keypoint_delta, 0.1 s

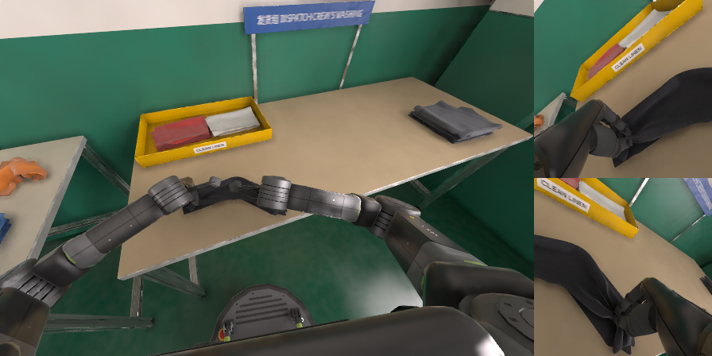R 23 534 336, 0 100 0, 18 0 98, 0, tips 15 37 125, 22 50 126, 4 50 126, -13 47 122, -28 49 110. L -247 535 333, -1 100 3, 41 3 -91, 0, tips 15 -37 126, 21 -51 126, 7 -49 126, -13 -47 122, -28 -49 109. Base. Head -8 48. Camera 560, 1 78 63, 100 -1 0

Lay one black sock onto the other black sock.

R501500501503500499498500500t505535483i497480490m501490495r500500500l500501500 L500500500t504462481i498519491m498511494r500500500l500500500 B500500500
